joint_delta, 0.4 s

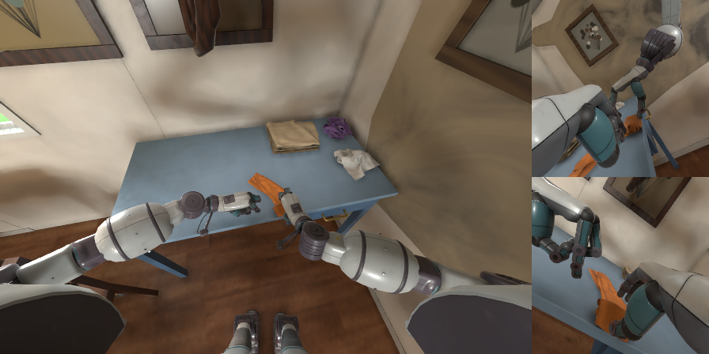R joints 24 49 -68 127 -30 -60 79, 474 -81 854, 45 9 -89, 87 18 46, 53, tips 21 21 154, 30 95 155, 5 95 155. L joints 25 54 -55 113 116 -22 -76, 452 40 873, 17 -56 -81, -24 77 -59, 0, tips 30 -54 100, 26 -59 153, 8 -55 93. Torso joints 569. Base. Head 0 52. Camera 101 0 1542, 62 0 -79, 0 -100 0

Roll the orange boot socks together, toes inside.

R409490510444196545666502t500500500i500500500m500500500 L501500500501500501500500t500499500i500500500m500500500 B500500500 E501500
